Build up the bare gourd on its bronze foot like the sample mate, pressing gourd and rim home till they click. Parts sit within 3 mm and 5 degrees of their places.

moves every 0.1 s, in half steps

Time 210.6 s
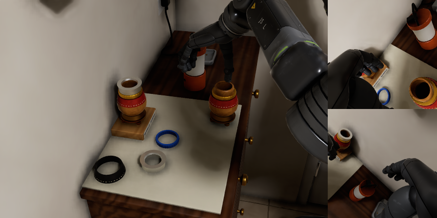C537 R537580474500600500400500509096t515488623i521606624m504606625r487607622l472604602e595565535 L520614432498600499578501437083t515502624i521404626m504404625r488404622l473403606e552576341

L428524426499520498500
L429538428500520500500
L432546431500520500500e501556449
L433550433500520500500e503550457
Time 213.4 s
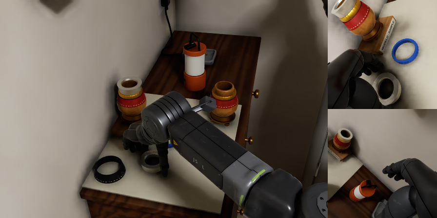C537 R537580473500600500400500509096t515488623i521606624m504606625r487607622l472604602e595565535 L488651401500600500550500413083t515502624i521404626m504404625r488404622l473403606e550608322

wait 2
Lt500497500i500502500m500503500r500503500l500502501
Lt500495500i500504500m500505500r500505500l500504502
Lt500495500i500504500m500505500r500505500
Lt500495500i500504500m500505500r500505500l500504502
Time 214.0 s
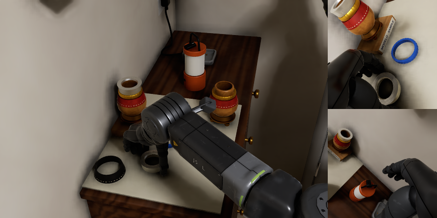C537 R537580473500600500400500509096t515488623i521606624m504606625r487607622l472604602e595565535 L488651402500600500550500413074t515497624i521408625m504409625r488409622l472407608e550608322

Lt500495500i500504500m500505500r500505500l500503501
Lt500495500i500504500m500505500r500505500l500504501
Lt500495500i500504500m500505500r500505500l500504500
Lt500495500i500504500m500505500r500505500
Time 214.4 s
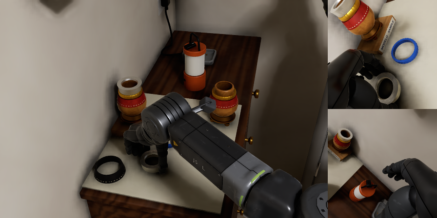C537 R537580473500600500400500509096t515488623i521606624m504606625r487607622l472604602e595565535 L488651402500600500550500413063t515492624i521413625m504415625r488415622l473415610e550608322

Lt500496500i500505500m500505500r500505500l499499499
Lt500496500i500504500m500505500r500505500
Lt500496500i500505500m500505500r500505500l499497498
Lt500501500i500505500m500501500r500505500l499497498
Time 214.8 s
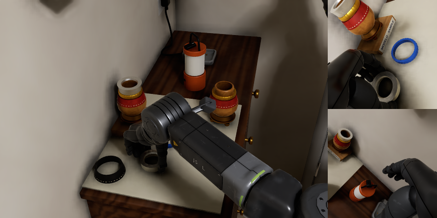C537 R537580473500600500400500509096t515488623i521606624m504606625r487607622l472604602e595565535 L488651402500600500550500413054t515488624i521419625m504420625r488422622l473417611e550608322

Lt500501500i500505500m500499500r500505500l499492498
Li500501500r500505500
Lt500493500i500501500m500502500r500501500
Lt501487499i500504500m500504500
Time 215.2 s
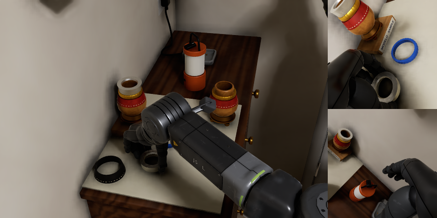C537 R537580473500600500400500509096t515488623i521606624m504606625r487607622l472604602e595565535 L488651402500600500550500413053t515488624i521420626m504420625r488426622l472410609e550608322

L502496499t501483498i500507499m500505499
L504486501t501486498i500508499
L507474502t500486499i500510499m500507499r500502500l500501500
L519456515t500486498
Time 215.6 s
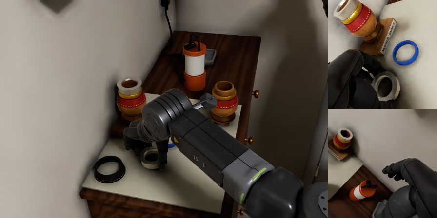C537 R537580473500600500400500509096t515488623i521606624m504606625r487607622l472604602e595565535 L488649402500600500550500413050t516486624i521420626m504420625r488426622l472410609e550608322

L537442530m500506499
L555430548i500509499l500502500
L569428558e499454517
L575428566e498450521
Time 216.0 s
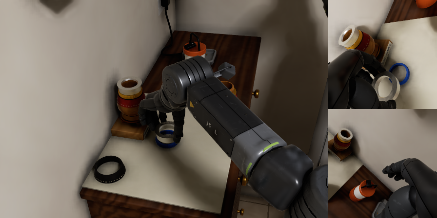C537 R537580473500600500400500509096t515488623i521606624m504606625r487607622l472604602e595565535 L499635411500600500550500413050t515486624i521421626m504421625r488427622l472413609e550601324

L580432567e498448528
L580440567l500501500e497452530
L581440571
L584446572
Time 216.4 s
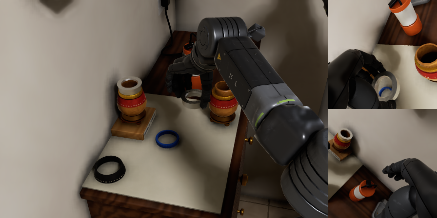C537 R537580473500600500400500509096t515488623i521606624m504606625r487607622l472604602e595565535 L515623425500600500550500413050t515486624i521421626m504421625r488427622l472414609e550591330

L586454572l500501500
L583472570
L574490563e495466545
L551512543e497480530
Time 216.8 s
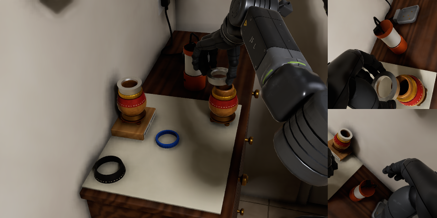C537 R537580474500600500400500509096t515488623i521606624m504606625r487607622l472604602e595565535 L529619437499600500550500413050t515486624i521421626m504421625r488427622l472415609e549583339

L530524522l500501500e496496514
L513522507e497504503
hold
hold
